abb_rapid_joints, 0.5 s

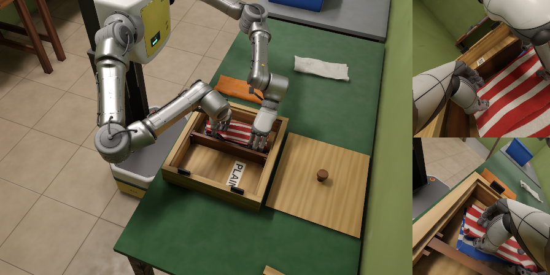R joints 34 67 -37 130 88 -74 -29, 476 -245 30, -1 -15 -99, 0 99 -15, 36, tips 14 25 135, 25 77 136, 7 77 135, -11 78 132. L joints 80 10 -76 70 97 -41 -24, 631 -250 29, 0 -15 -99, 0 99 -15, 31, tips 15 -27 134, 25 -75 136, 7 -74 135, -11 -75 131. Torso joints 627. Base. Camera 751 -1080 1064, -23 59 -77, 93 37 1
T_ROB_R: MoveAbsJ [33.6,66.6,-36.6,130.1,88.5,-73.8,-29.2], vmax, fine, tool0;
T_ROB_R: g_MoveTo 36.4;
T_ROB_R: Set_thumb [14.2,24.5,134.5];
T_ROB_R: Set_index [25.0,77.2,135.5];
T_ROB_R: Set_middle [6.8,77.1,135.4];
T_ROB_R: Set_ring [-11.3,77.5,131.6];
T_ROB_L: MoveAbsJ [80.1,10.2,-75.6,69.5,96.8,-41.0,-24.3], vmax, fine, tool0;
T_ROB_L: g_MoveTo 30.9;
T_ROB_L: Set_thumb [14.7,-27.3,134.3];
T_ROB_L: Set_index [25.1,-74.7,135.9];
T_ROB_L: Set_middle [6.8,-74.2,135.3];
T_ROB_L: Set_ring [-11.4,-74.8,131.1];
Set_torso [626.9];
Set_base [0.0,0.0,0.0];

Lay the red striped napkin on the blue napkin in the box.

T_ROB_R: MoveAbsJ [34.1,65.9,-37.1,130.4,87.9,-74.0,-28.2], vmax, fine, tool0;
T_ROB_R: g_MoveTo 49.3;
T_ROB_R: Set_thumb [13.4,18.9,134.6];
T_ROB_R: Set_index [25.0,84.8,135.5];
T_ROB_R: Set_middle [6.8,82.6,135.4];
T_ROB_R: Set_ring [-11.3,84.7,131.5];
T_ROB_L: MoveAbsJ [79.9,10.9,-75.6,70.2,96.7,-41.0,-24.2], vmax, fine, tool0;
T_ROB_L: g_MoveTo 41.7;
T_ROB_L: Set_thumb [13.7,-20.7,134.3];
T_ROB_L: Set_index [25.1,-78.0,135.9];
T_ROB_L: Set_middle [6.7,-78.4,135.3];
T_ROB_L: Set_ring [-11.4,-79.0,131.1];
